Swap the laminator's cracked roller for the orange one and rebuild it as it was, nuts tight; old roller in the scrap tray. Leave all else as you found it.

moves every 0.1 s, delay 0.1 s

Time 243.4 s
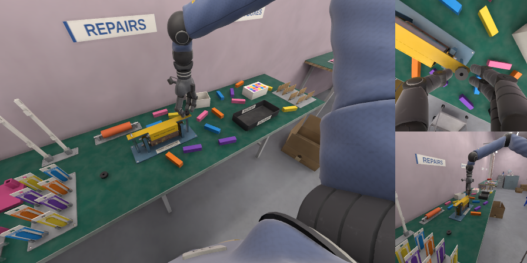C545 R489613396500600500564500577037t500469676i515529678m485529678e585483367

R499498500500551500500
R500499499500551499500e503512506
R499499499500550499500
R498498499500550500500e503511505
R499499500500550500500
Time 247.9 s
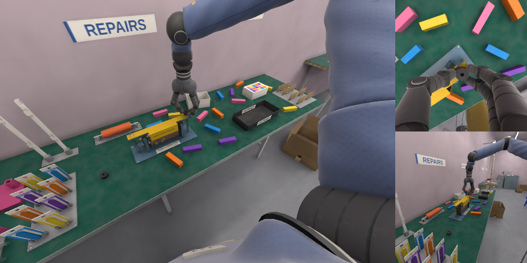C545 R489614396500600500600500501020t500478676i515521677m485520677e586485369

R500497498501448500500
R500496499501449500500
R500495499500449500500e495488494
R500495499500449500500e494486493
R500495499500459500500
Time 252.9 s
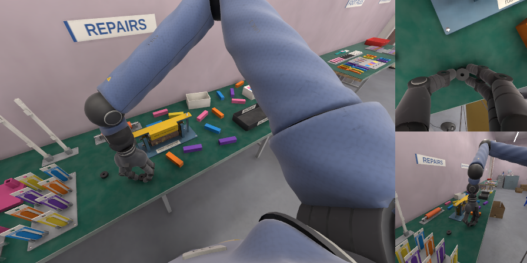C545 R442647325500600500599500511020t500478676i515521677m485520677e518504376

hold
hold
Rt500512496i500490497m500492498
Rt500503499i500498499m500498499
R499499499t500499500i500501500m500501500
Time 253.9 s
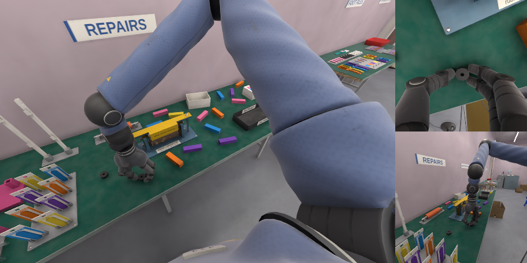C545 R442647325500600500599500511030t500473676i515526678m485525677e518504376

hold
Rm500501501
Rt500499500
hold
hold
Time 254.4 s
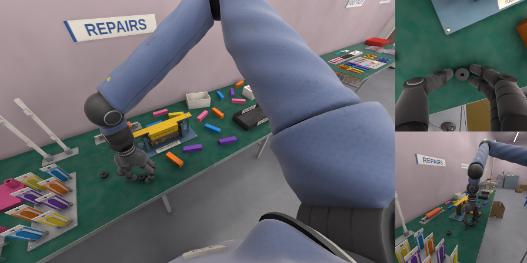C545 R442647325500600500599500511036t500470676i515529678m485529678e518504376

R500488499
R500475499500501500500
R501461503500503500500
R503454508501506500500t500495500i500505500m500505500e525470493
R507450521502514501500t500487500i500513500m500513500e536468493
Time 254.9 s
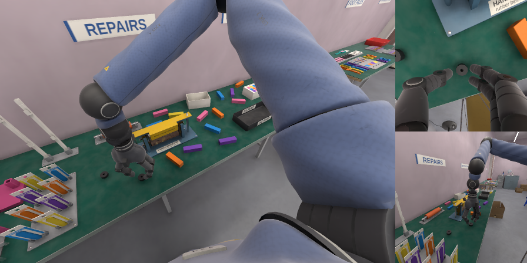C545 R443635326500600500600500508037t500469676i515529678m485529678e525494374

R513452535502523502500e547472494
R518458549503531503500e556481499
R522464558503537504500e558490500
R523467562503540504500e557495500
R522469561503539505500i500501500e552497499
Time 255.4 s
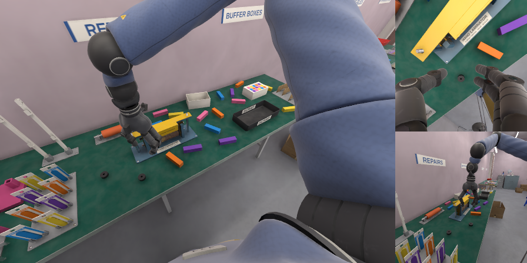C545 R451613350495600506590507458062t500457676i515541678m485541678e554484372

R519475554503535505500e543499499
R516482544503529505500
R512498531502521503500
R508510521502515502500
R503518511501508501500
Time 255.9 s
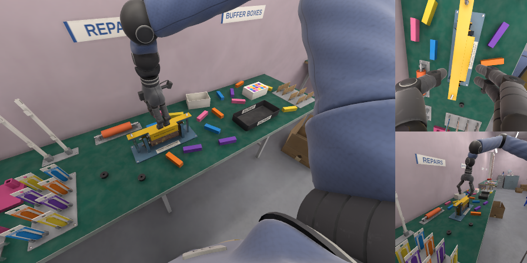C545 R460606374492599512556515418063t500457676i515542678m485542678e569487373

R501517504501503500500
R500511500501501500500
hold
hold
hold
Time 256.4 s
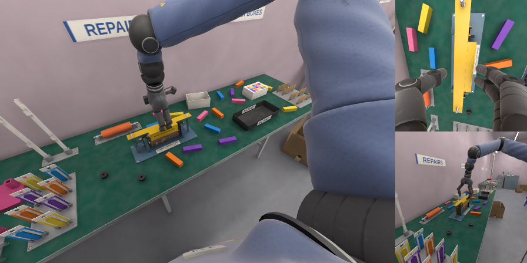C545 R461612376492599514551516415063t500457676i515542678m485542678e569490374

hold
hold
hold
hold
hold
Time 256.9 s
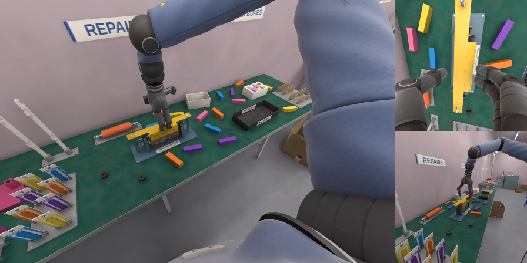C545 R461612376492599514551516415063t500457676i515542678m485542678e569490374

hold
hold
hold
R500507499499500499500
R500514499498500498500e495509505
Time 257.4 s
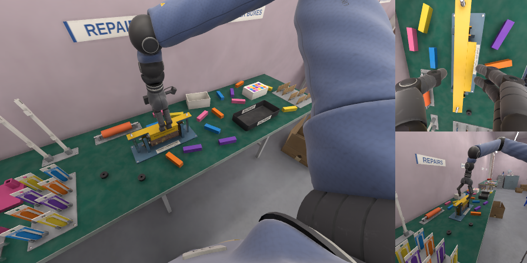C545 R461612376492599514551516415063t500457676i515542678m485542678e568491375

R500518499e494511505
R499516499499500499500e497510505
R500509499
hold
hold
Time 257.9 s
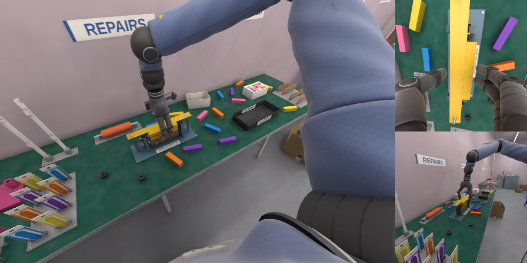C545 R461619376494599511551513415063t500457676i515542678m485542678e566494376

Rt500508500i500492500m500491500
R499499499t500511500i500488500m500488500
Rt500512500i500488500m500488500
Rt500501500i500500499m500499500
Rt500509497i500495498m500493497
